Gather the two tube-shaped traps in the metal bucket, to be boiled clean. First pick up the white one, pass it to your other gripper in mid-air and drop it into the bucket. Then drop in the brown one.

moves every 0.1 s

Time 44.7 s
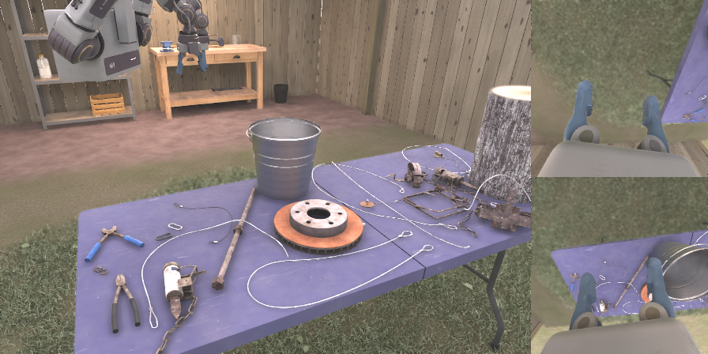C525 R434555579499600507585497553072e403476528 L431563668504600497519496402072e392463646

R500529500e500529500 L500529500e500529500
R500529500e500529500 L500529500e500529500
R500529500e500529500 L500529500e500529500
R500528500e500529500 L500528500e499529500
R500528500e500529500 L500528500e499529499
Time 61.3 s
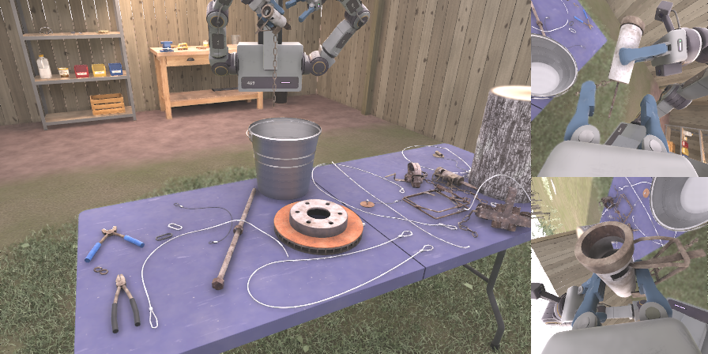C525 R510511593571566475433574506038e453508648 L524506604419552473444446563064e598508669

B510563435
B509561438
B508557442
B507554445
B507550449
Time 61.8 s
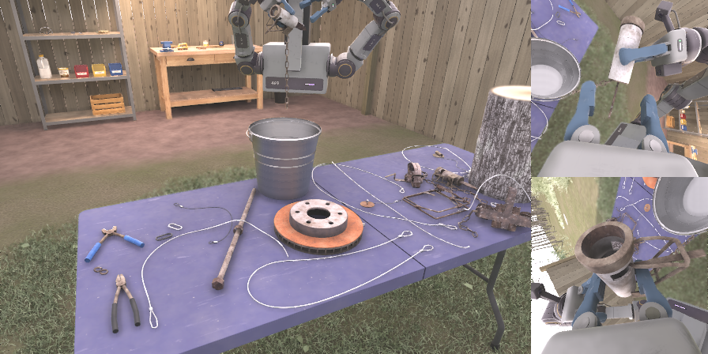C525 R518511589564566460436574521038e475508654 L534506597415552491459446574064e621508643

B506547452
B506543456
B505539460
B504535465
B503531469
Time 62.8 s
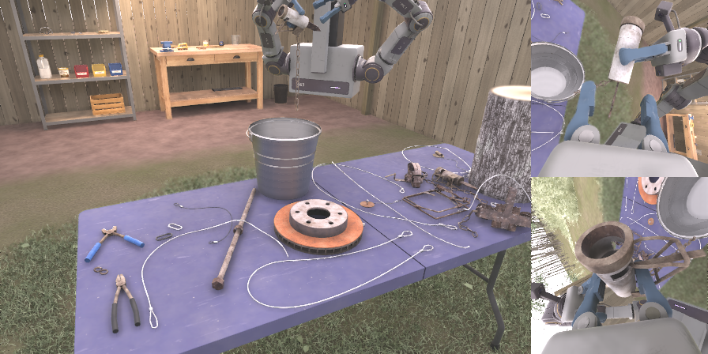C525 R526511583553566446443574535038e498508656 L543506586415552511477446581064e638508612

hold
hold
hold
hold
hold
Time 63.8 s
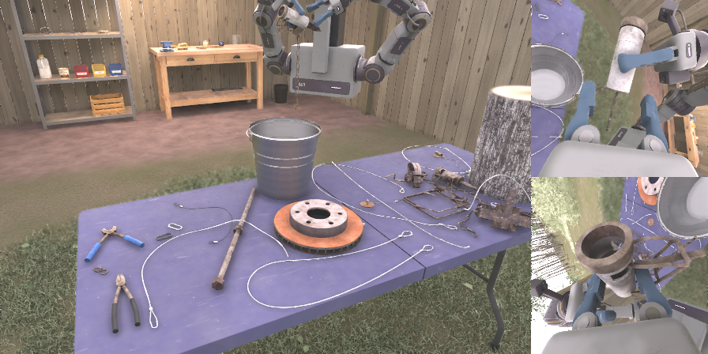C525 R526511582553566446443574535038e499508656 L537508586415552510477446581064e634508609

L473515503499500500500e483503488
L475515503e484504488
L478513502e486504488
L485509501e490503491
L492505501e494502495
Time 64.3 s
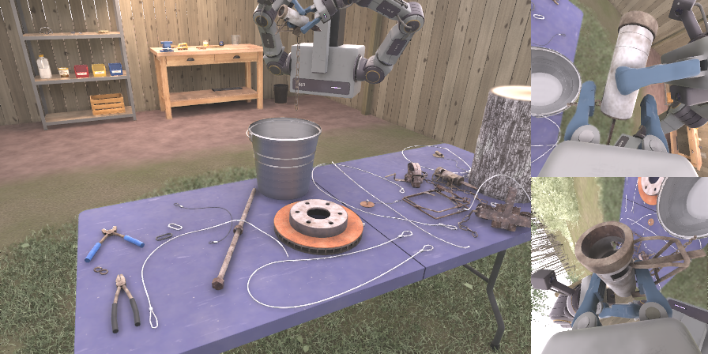C525 R526510582553566446443574535038e498508656 L526514587415552510477447582064e628509604

hold
L499501500500500500460
R500499500 L500500500500500500460
L500500500500500500460
L500500500500500500460
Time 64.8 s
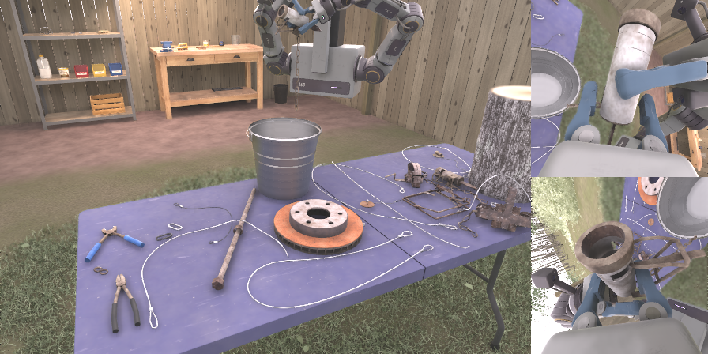C525 R526510582553566446443574535038e499508656 L526515588415552510477447582055e627510604

L500500500500500500460
L500500500500500500460
L500500499500500500490
L500500499500500500490
L500500499500500500490
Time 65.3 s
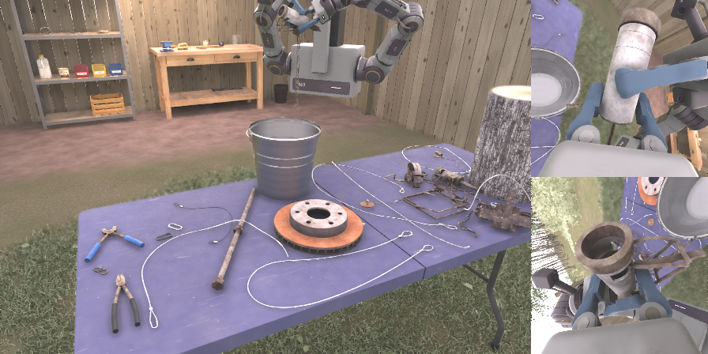C525 R526510582553566446443574535038e499508656 L526515588415552510477447582043e627510604

hold
hold
L500500500
hold
hold
R500500501500500500515
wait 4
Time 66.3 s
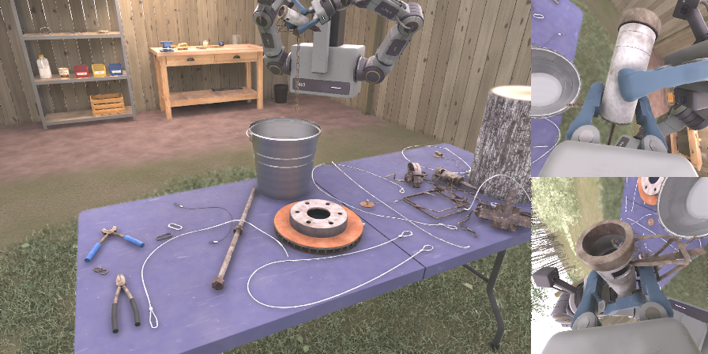C525 R526510583553566446443574535053e499508656 L526515588415552510477447582043e627510604

hold
R497496502
R492490508e500493510
R483480517e497488520
R472472527500500501500e496484529
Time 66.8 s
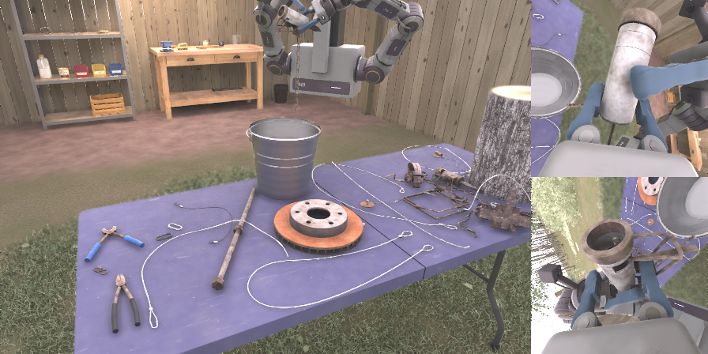C525 R524508584553566446443574535053e499506659 L526515588415552510477447582043e627510604

R461479533502501504500e492484534 L499499494500499499500
R452498534503502509500 L496499485499498497500e488499498
R448521532505503513500 L491503471497497494500e475498497
R447537529506503516500e466500535 L486510457495495490500e461497498
R447546527507504517500e464504535 L484524453493494487500
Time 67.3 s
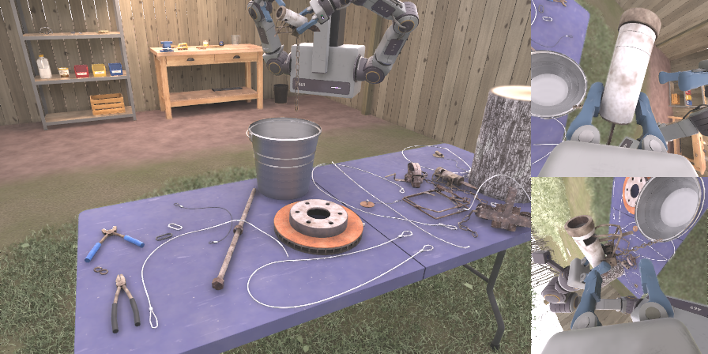C525 R506508597543573447436566539053e491502672 L524516580418557507472450582043e621509603

R447550526507504518500e466506536 L484542457492492484500
R448551526507504518500 L486558467491492484500
R449551525506504518500 L489569477491491484500
R454546523506503517500 L491574484491492484500
R461538519505503514500 L493576488491492484500
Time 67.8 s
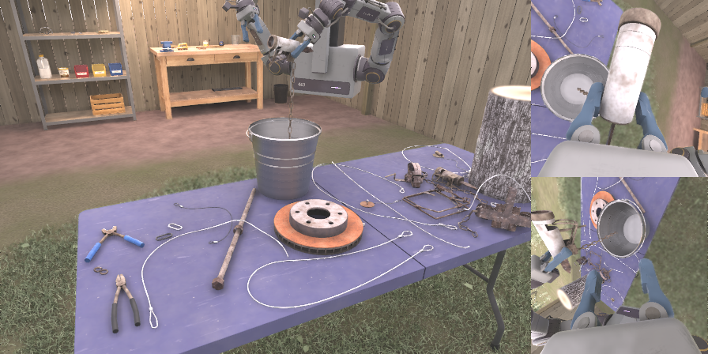C525 R486527607522585452425546547053e478506685 L518537567432573492454467583043e608510602

R473526514504502510500 L494576490492493484500
R484515508 L494576490492493485500
L495576491493494486500
L495575493493494487500
R500500500500500501500 L496573494494495489500
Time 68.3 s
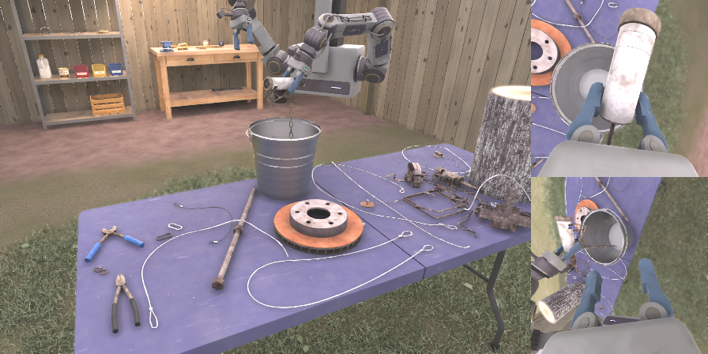C525 R479534610514588454422538550053e476507688 L515567564450584479442486580043e598514600

L497571496495496491500
L499570497496497493500
L500569498497497495500
L500569499497498496500
L500568500498498497500
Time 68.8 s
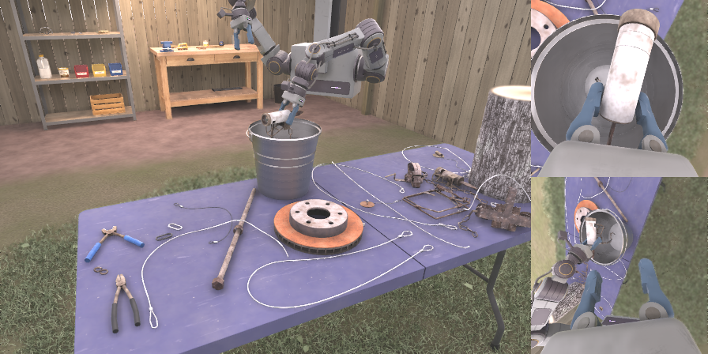C525 R479534610513588454422537550053e476507688 L514595562459587472438496578043e589524595

L501568501
L501567501499499498500
L501561500499499498500
L501551500498499498500
L501536501499499499525
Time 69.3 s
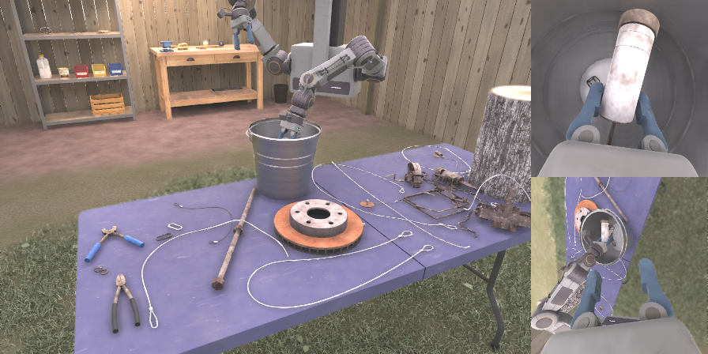C525 R479534610513588454422537550053e476507688 L514618562463588471436499577043e582538591

hold
hold
hold
L500502500
L500501500
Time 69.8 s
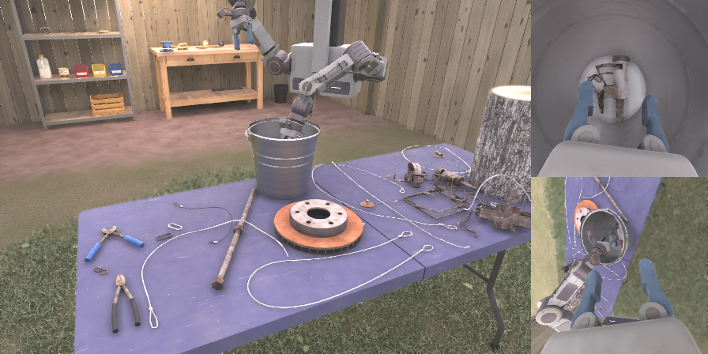C525 R479534610513588454422537550053e476507688 L515625562463588470436500577068e581541591

hold
hold
hold
hold
hold
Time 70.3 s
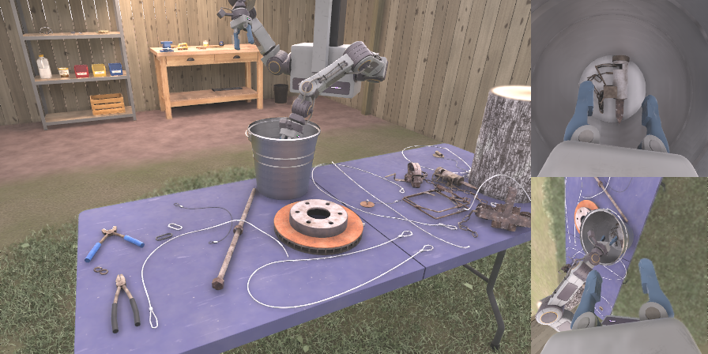C525 R479534610513588454422538550053e476507688 L515625562463588470436500577068e581541590

hold
hold
hold
hold
hold
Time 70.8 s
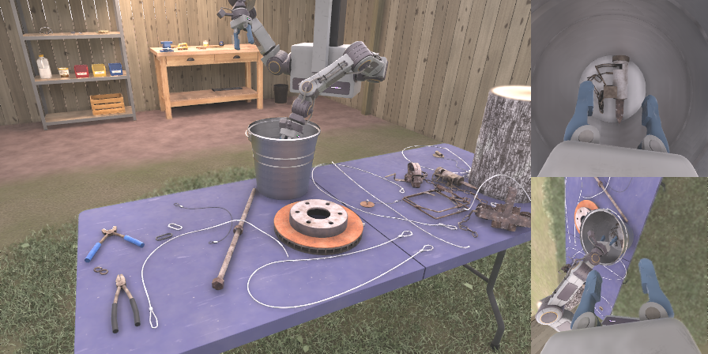C525 R479534610513588454422538550053e476507688 L515625562463588470436500577068e581541590

hold
hold
hold
hold
hold
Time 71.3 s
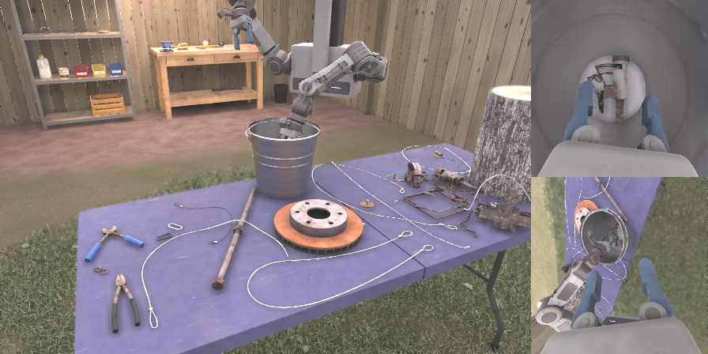C525 R479534610513588454422538550053e476507688 L515625562463588470436500577068e581541590

hold
L500490500
L500478500e502484505
L500460500
L500446499
L500435499
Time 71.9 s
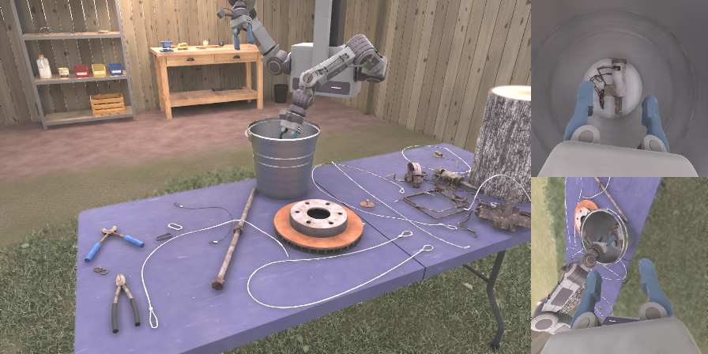C525 R479534610513588454422538550053e476507688 L515616562463588470436500577068e583534592

L501429499500500499500
L507428495499502498500
L515431488497504497485
L530445476494507494500
L543461466492510492500
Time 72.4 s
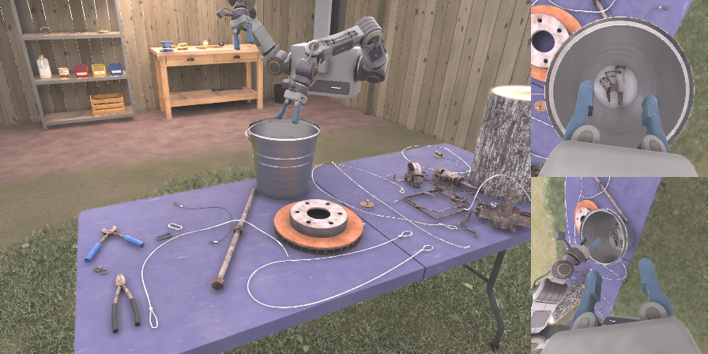C525 R479534610513588454422538550053e476507688 L518589559464588468439504579066e590520598

L553480458491512489500
L558493455490513488500
L561502456490513488500
L563505457489514488500
L566507461490514487500
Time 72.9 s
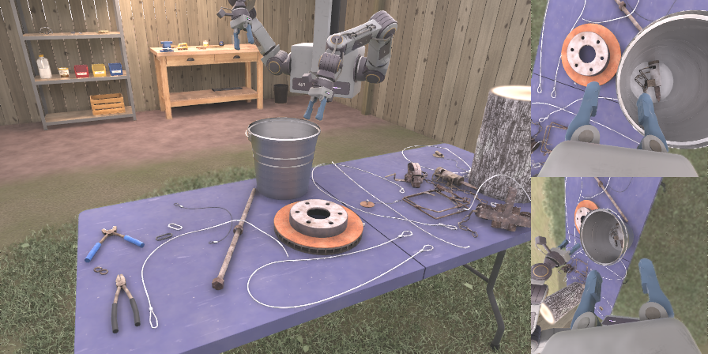C525 R479534610513588454422538550053e476507688 L540585542471588462455523586053e602516596

L568509465491514486500
L570510470492514485500e527495501
L572512475492514484500
L573512479493514484500
L574512483493513484500
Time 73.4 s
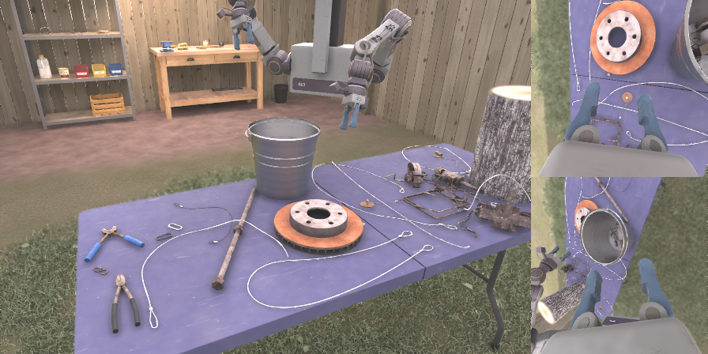C525 R479534610513588454422538550053e476507688 L565588531480588457476538589053e614515596

L574513487494513484500
L575514491495514483500
L575515496496514483500
L575516501498514482500
L574516507499514482500
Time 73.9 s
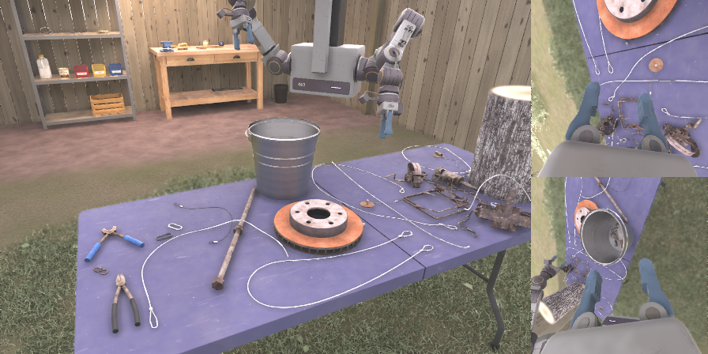C525 R479534610513588454422538550053e476507688 L597594527492588453506547588053e626514599

L574517511500514482500
L573518515500515483500
L572519519501515483500
L570520524502515483500
L568520528503515484500
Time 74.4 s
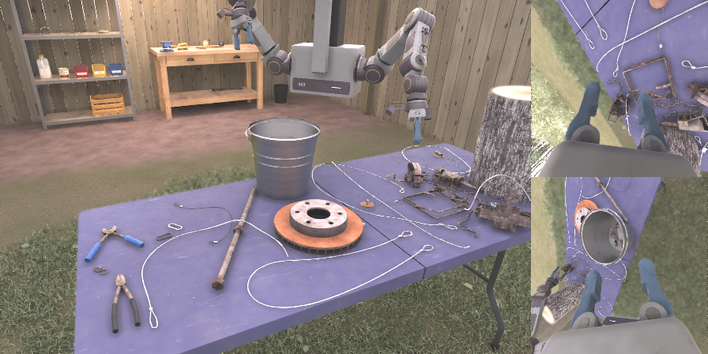C525 R479534610513588454422538550053e476507688 L626601533503589454534543584053e637514603

L565521534504516484500e511495513
L562522538505516485500e498492509
L559523543505516485500e487491503
L557523545505516486500e483494497
L554523549506516486500e483499491
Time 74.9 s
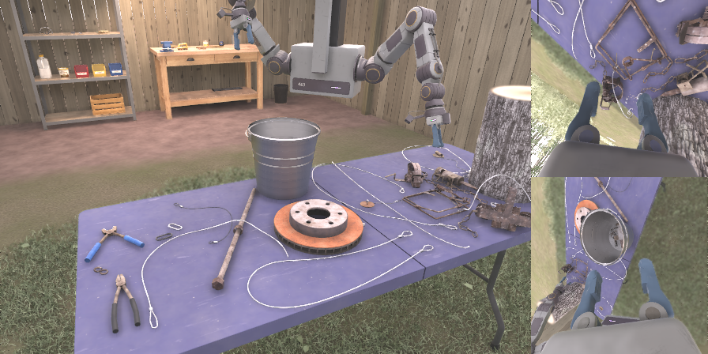C525 R479534610513588454422538550053e476507688 L650610547511590457559529575053e638511607

L551524552506517487500e487505487
L545524556506517488500e497509487
L541526559506518489500e505515486
L536527561506518490500e516517490
L533528561505518490500
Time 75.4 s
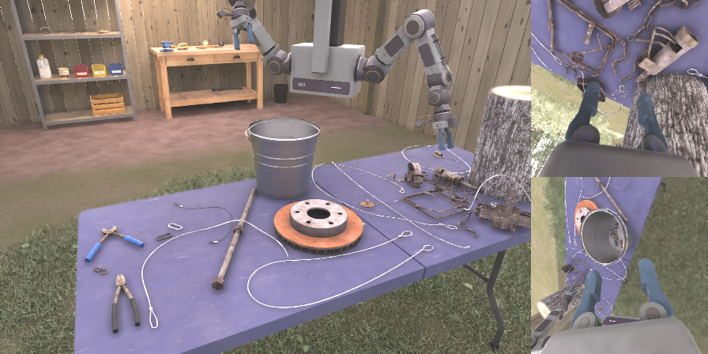C525 R479534610513588454422538550053e476507688 L668620569516591461579512560053e637515602

L530532557505517491500
L528536550505515492500
L522537532504511494500
L515533513
L507522502
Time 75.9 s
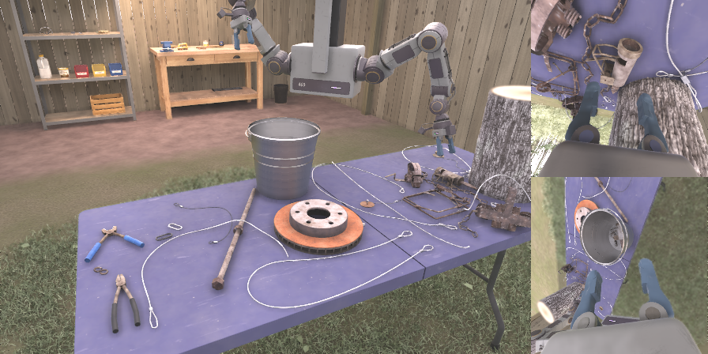C525 R479534610513588454422538550053e476507688 L678632586518591463589501545053e650526601

hold
L501504499
hold
hold
hold
L502508495
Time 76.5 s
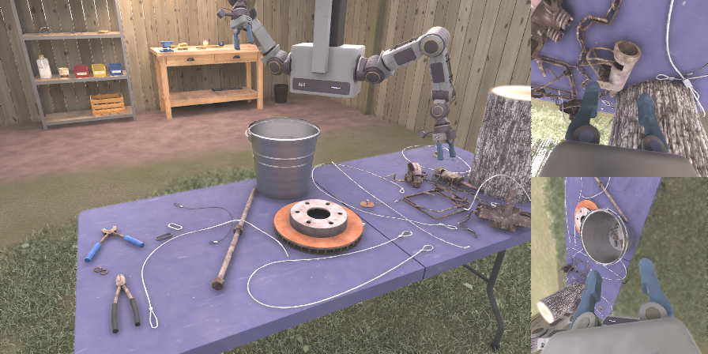C525 R479534610513588454422538550053e476507688 L679636586518591463590500544053e652529600

L504517491499499499500
L506525487
L507529486
L507528487
L506525488
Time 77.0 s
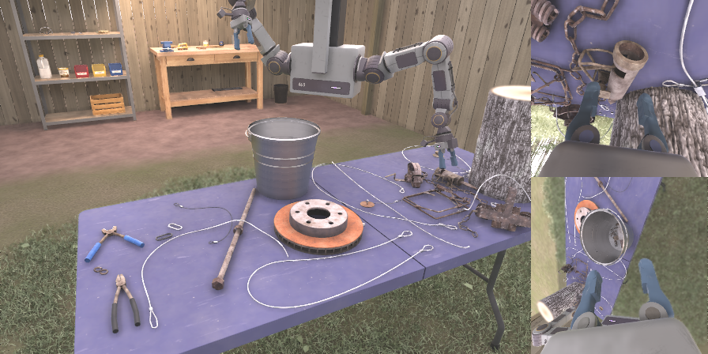C525 R479534610513588454422537550053e476507688 L682645581519591462590500545053e657536600

L505523490
L505522490
L505521491
L504519492
L503516492500499500460
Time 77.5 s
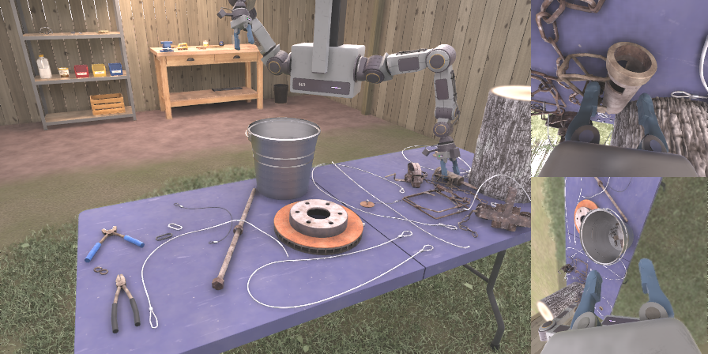C525 R479534610513588454422538550053e476507688 L684654578519591462590500544053e661544601

L501508496500499500460
R500500500 L501502499500499500460
L500501500500500499460
L500501499500500499460
L500501500500500499490
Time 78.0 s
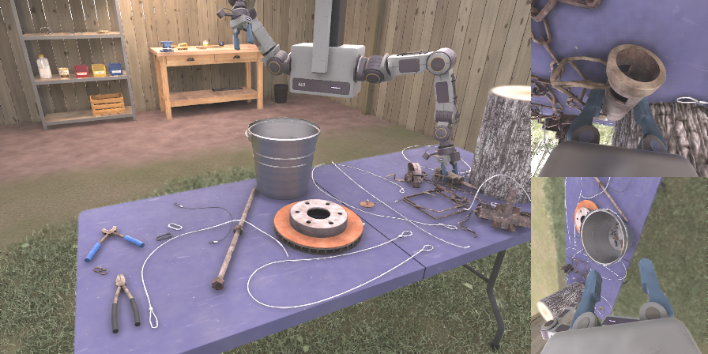C525 R479534610513588454422538550053e476507688 L684656577519590462589500545038e662546601

L500501500500500500490
L500501500500500500490
hold
hold
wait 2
L500491500
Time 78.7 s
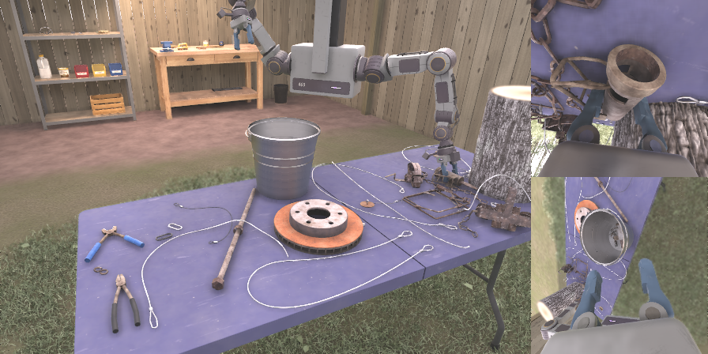C525 R479534610513588454422538550053e476507688 L684656577519590462589500545037e662546601

L500481500
L499468500e485471496
L498460500501500499500e480464496
L495449501501499498500
L492440502502499497500
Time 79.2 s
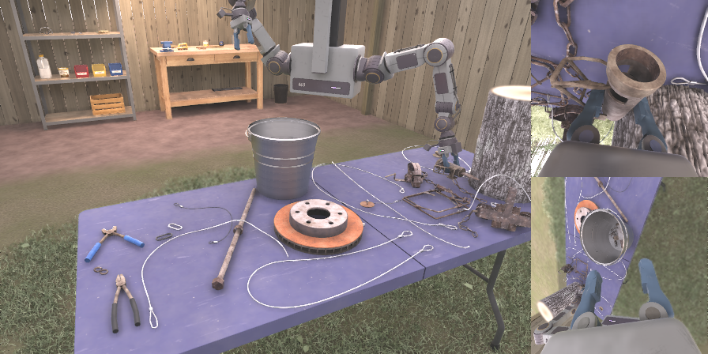C525 R479534610513588454422537550053e476507688 L683644577520591463589499545037e656536600

L488433501502499497500
L485429498502499497500
L480430492
L474433484500500499500e439455511
L467440474499500501500e439465511
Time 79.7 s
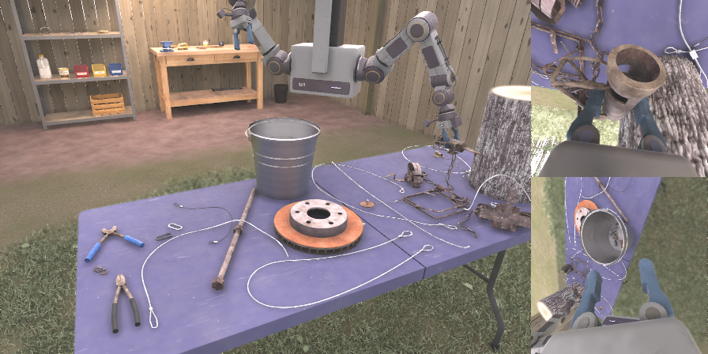C525 R479534610513588454422537550053e476507688 L677618575524591465589495546037e636514602

L461446466499501503500e443473512
L456453460498501505500e451479514
L452457457497502506500
L449461457497502506500
L445463459497502506500
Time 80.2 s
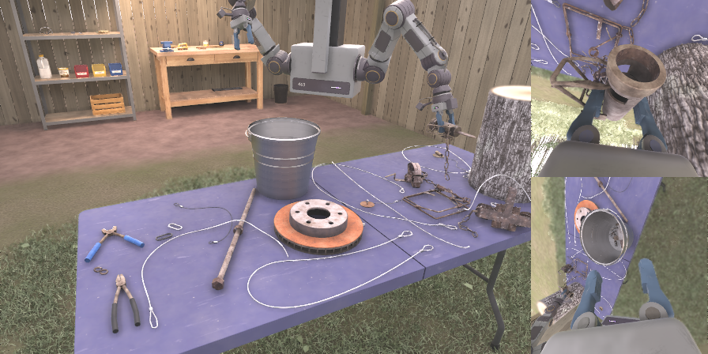C525 R479534610513588454422537550053e476507688 L662601562519591463589500545037e617506607

L442464461497502507500
L440465464497502507500
L438466467497502508500
L437467470498502508500
L435468474498502508500
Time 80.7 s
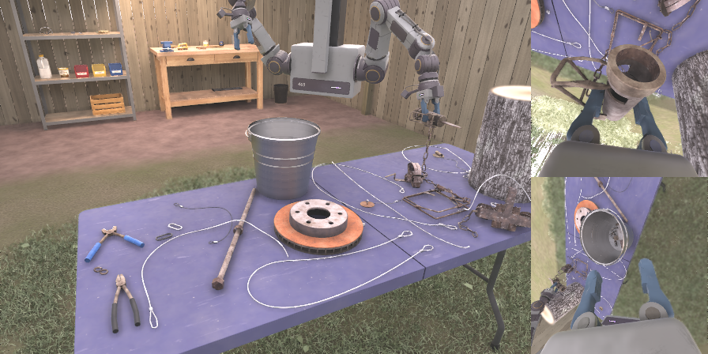C525 R479534610513588454422537550053e476507688 L637586547509591459590511543037e606502614

L433469477498502508500
L431470481498502508500
L429471485499502509500
L428472489499503509500
L428473492499503509500
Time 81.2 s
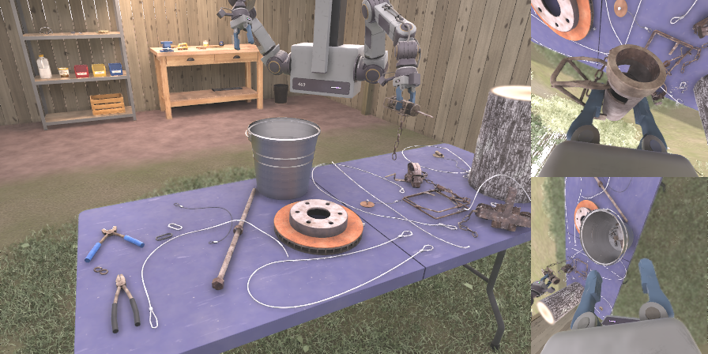C525 R479534610513588454422537550053e476507688 L610575539498591458589521541037e599501619

L428475496500502509500
L427475500500502509500
L426476504501502509500
L426477508501502509500
L427479513502502509500
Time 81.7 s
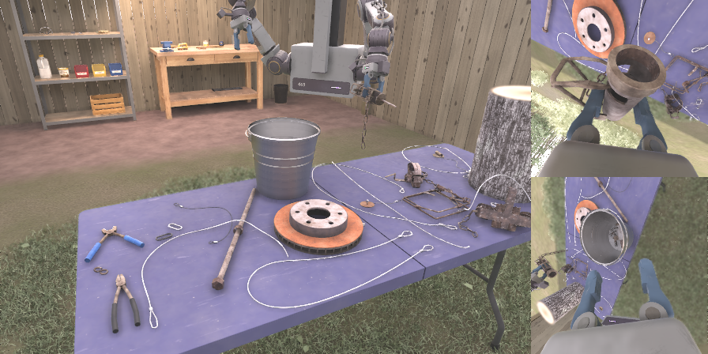C525 R479534610513588454422537550053e476507688 L581565539487590459587530539037e595501623

L427480516502502508500
L428481520503503508500
L429482523503503508500
L430484528503503508500
L431486531504502507500
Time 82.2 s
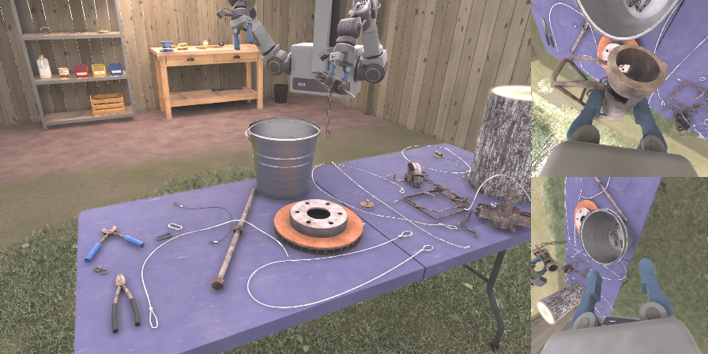C525 R479534610513588454422537550053e476507688 L556559546478590462585537538037e591501625

L433487535504502507500
L434488538505502506500
L436489541505502506500
L438493542506502505500
L445508538509502504500
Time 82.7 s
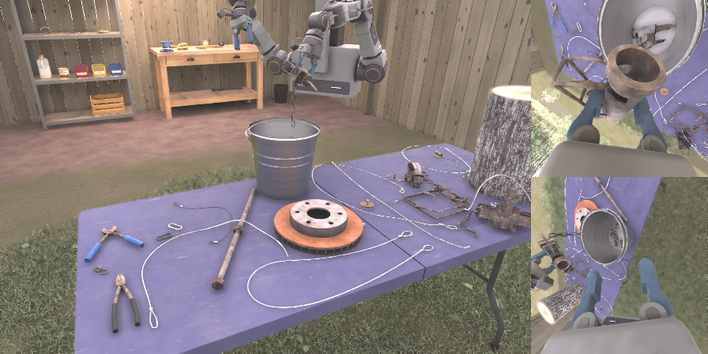C525 R479534610513588454422537550053e476507688 L527554562470590469583541538037e586503627

L454527532513502501500
L470547520517502498500
L484562510519502496500
L494571503519502495500
L499574500518502495500
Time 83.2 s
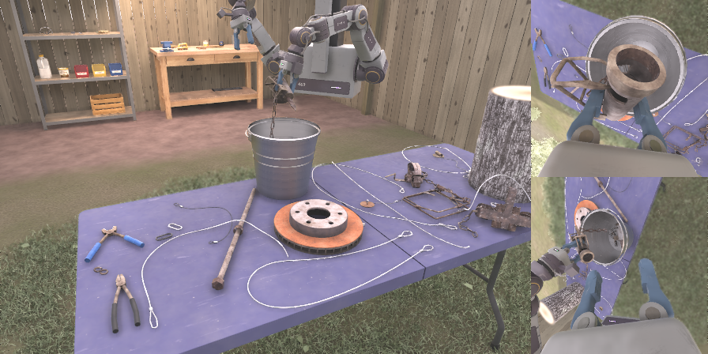C525 R479534610513588454422537550053e476507688 L515571570472595490585530544037e580511617

L500571500516502495500
L501567500513501496500
L501563500511501496500
L501562499509501497500
L501561499507501497500
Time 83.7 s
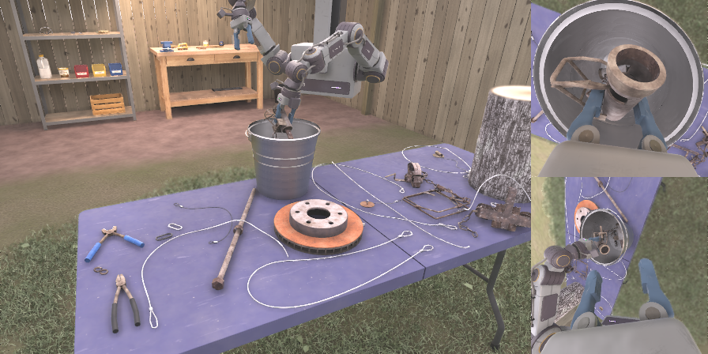C525 R479534610513588454422537550053e476507688 L515598571478597509587516546037e574525605

L501559499506500498500
L501551499505500499500
L500542500504500499518
L500527499
hold
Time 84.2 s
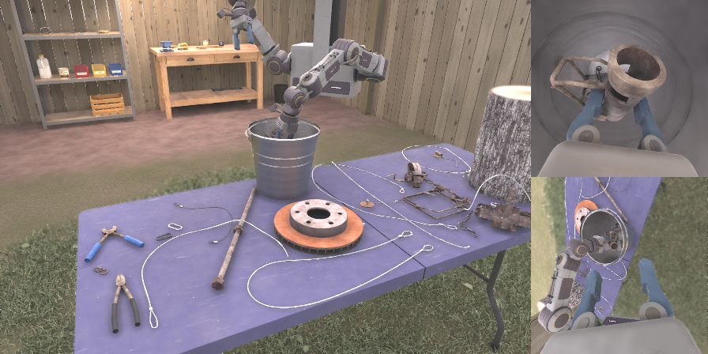C525 R479534610513588454422537550053e476507688 L515618570480597516588510547038e571539599

hold
hold
hold
hold
hold
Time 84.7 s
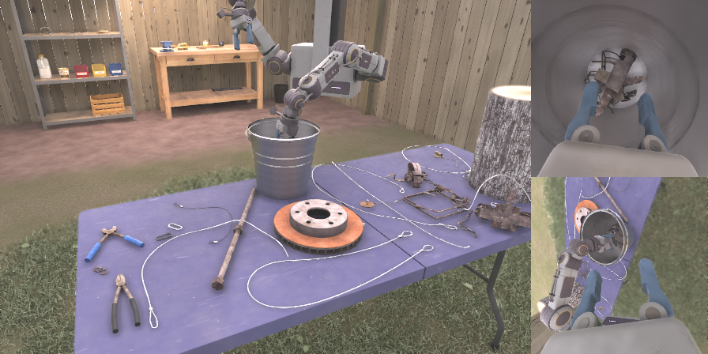C525 R479534610513588454422538550053e476507688 L515619570480597516588510547055e571539599

hold
hold
hold
hold
hold
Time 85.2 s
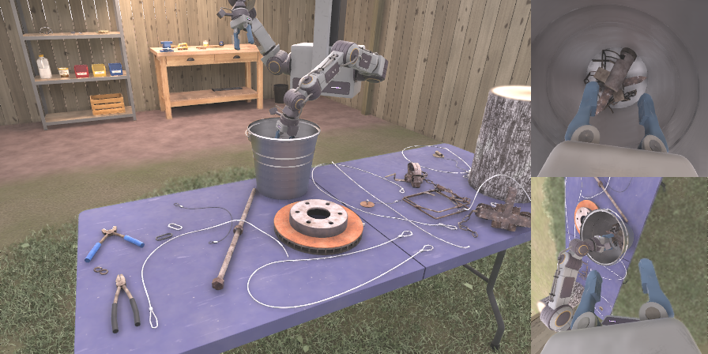C525 R479534610513588454422538550053e476507688 L515619570480597516588510547055e571539599

hold
L500492500
L500482500
L500466500499500500500
L500453499498500501516
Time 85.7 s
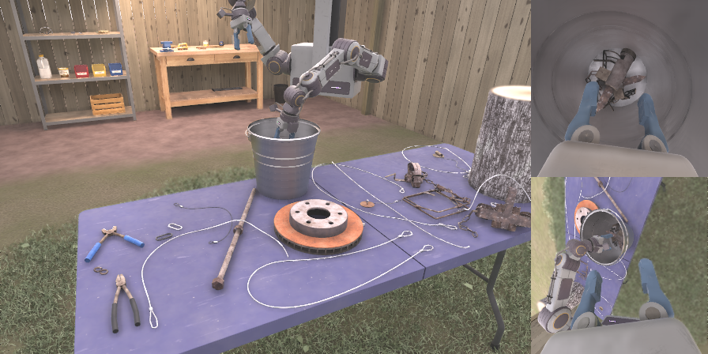C525 R479534610513588454422538550053e476507688 L515615570480597515588510547055e572536599

L500443499494499502500
L499438498489499503500
L499439498484498504500
L499442498480498505500
L499447498479497506500
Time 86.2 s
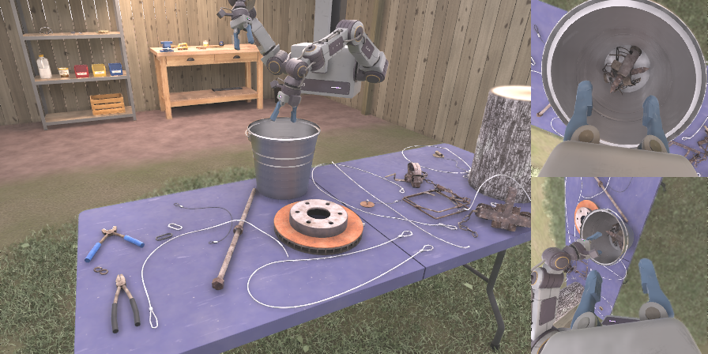C525 R479534610513588454422538550053e476507688 L515592569476597500586522546071e576520609

L500452497480498506500e512467534
L500461498484498505500e513475525
L500470498488499504500e512483516
L500481499492499502500e507490509
hold
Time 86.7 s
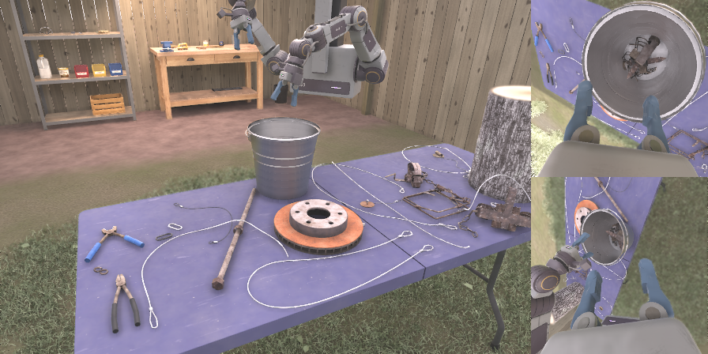C525 R479534610513588454422538550053e476507688 L515577569470593479583537542071e580510619

hold
hold
hold
hold
hold
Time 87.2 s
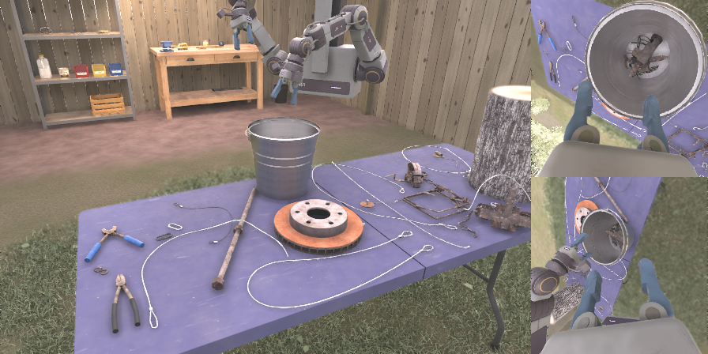C525 R479534610513588454422538550053e476507688 L515576569470592477583538542071e580510619

hold
hold
hold
hold
hold
